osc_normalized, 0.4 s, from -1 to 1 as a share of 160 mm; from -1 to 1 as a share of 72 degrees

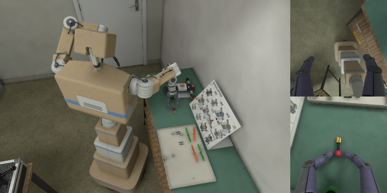R 313 -421 23, -43 -25 -86, -50 87 0, 29, tips 0 -23 146, 0 23 147. L 384 144 279, 0 0 -100, 0 -100 0, 126, tips 0 75 146, 0 -74 147. Base. Camera -699 -550 1293, 62 23 -75, 33 -94 -1

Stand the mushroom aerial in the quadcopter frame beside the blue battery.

[-0.013, -0.010, -0.028, 0.000, 0.000, 0.000, 0.53, 0.000, 0.000, 0.000, 0.000, 0.000, 0.000, 0.000, 0.000, 0.000, 0.000, 0.000, 0.000, -1.00, 0.000, 0.000, 0.000, 0.000, 0.000, 0.000, 0.000, 0.000, 0.000]
